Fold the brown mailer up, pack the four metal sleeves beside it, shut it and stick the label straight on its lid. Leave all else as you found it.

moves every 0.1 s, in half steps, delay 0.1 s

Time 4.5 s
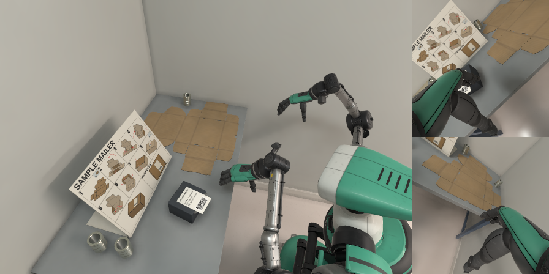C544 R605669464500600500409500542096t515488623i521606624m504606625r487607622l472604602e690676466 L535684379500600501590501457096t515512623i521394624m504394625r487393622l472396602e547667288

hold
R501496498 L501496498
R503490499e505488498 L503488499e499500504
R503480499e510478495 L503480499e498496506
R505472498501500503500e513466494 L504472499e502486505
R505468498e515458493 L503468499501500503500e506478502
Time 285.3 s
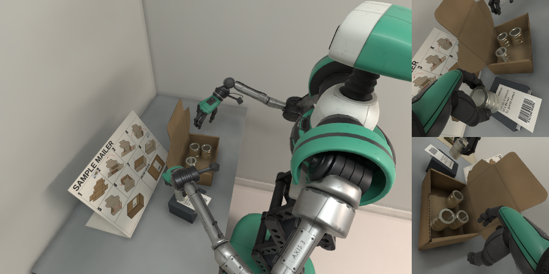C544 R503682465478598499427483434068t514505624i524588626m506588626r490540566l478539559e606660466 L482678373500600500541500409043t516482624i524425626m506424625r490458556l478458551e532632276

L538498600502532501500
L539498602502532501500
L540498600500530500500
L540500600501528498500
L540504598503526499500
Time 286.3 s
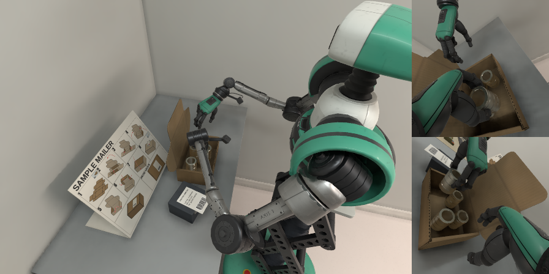C544 R503682465478598499427483434068t514505624i524588626m506588626r490540566l478539559e606660466 L500687419500600500498500400043t516482624i524425626m506424625r490458556l478458551e521649315

L501566498
L501562498
L501550498
L501526498
hold
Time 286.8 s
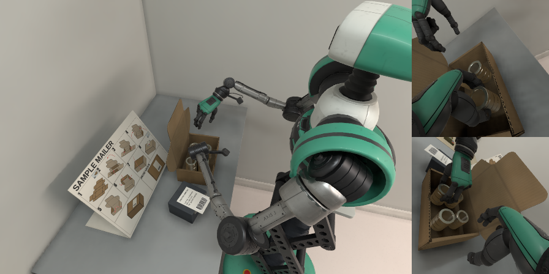C544 R503682465478598499427483434068t514505624i524588626m506588626r490540566l478539559e606660466 L501703419501600500499500400043t516482624i524425626m506424625r490458556l478458551e526654316

hold
L500498500
L500500500
L500504500
L500508500t501477495i498514497m501511497r500499500
L502508501
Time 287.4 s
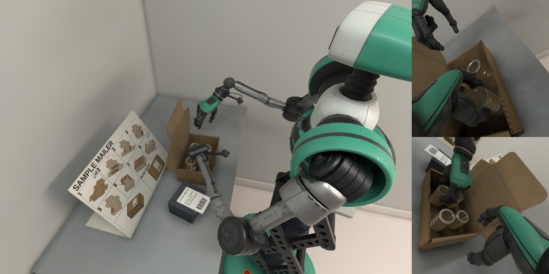C544 R503682465478598499427483434068t514505624i524588626m506588626r490540566l478539559e606660466 L500704419500600500499500400043t516482624i524425626m506424625r490458556l478458551e526654316

L502508501499500502500
L500508500
L500498500500500500500
hold
hold
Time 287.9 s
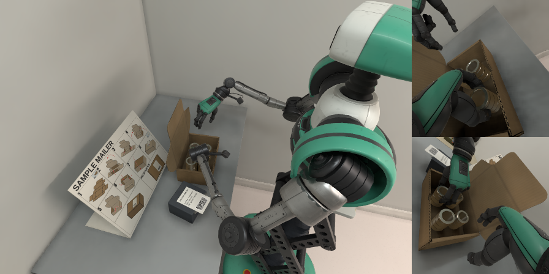C544 R503682465478598499427483434068t514505624i524588626m506588626r490540566l478539559e606660466 L501705420500600500499500400043t515483624i524425625m507425625r490457556l478458551e526654317

hold
L501498498
hold
L500500500t501484497i499508498m500507498
L500500500t500496500i500502500m500502500
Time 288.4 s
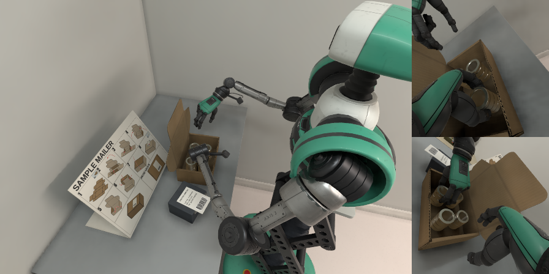C544 R503682465478598499427483434068t514505624i524588626m506588626r490540566l478539559e606660466 L501705419500600500499500400043t515483624i524425625m507425625r490457556l478458551e526654316

Lt500501500i500499500m500499500
Lt500501500i500499500m500499500
Lt500501500i500498500m500498500
Lt500502500i500498500m500498500
Lt500507500i499493500m500493500r500501502l500501501
Lt500511500i499489500m500489500r500503503l501503503
Lt500508500m500491500r500502506l500501504
Lr500501504l500501503
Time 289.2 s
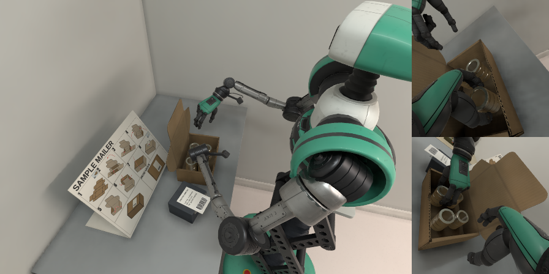C544 R503682465478598499427483434068t514505624i524588626m506588626r490540566l478539559e606660466 L500705419500600500499500400060t515491625i524416626m507416625r490459558l478459552e526654316

Li500499500r500500503l500501506
Lr500500502
L500490500m499500500r500500502l501500504
L500464500r500500502
L500438500r500500502
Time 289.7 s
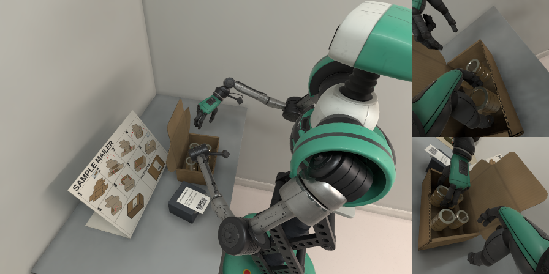C544 R503682465478598499427483434068t514505624i524588626m506588626r490540566l478539559e606660466 L501704419500600500499500400069t515495625i523412626m507411625r490460563l478461559e526654316

L500428500r500500502
L500438500
L500466500
hold
L500498500
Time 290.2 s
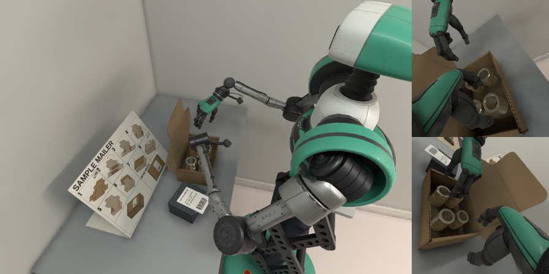C544 R503682465478598499427482434068t514505624i524588626m506588626r490540566l478539559e606660466 L501689419500600500499500400069t515495625i523412626m506411625r490460566l479461560e523651316

hold
L500490500502496501500t500497500i500503500m500504500
L501462498507484504500t500491500i500509500m500509500
L503436497514474509500t500489500i500511500m500512500
L505426498517470512500t500489500i500511500m500512500
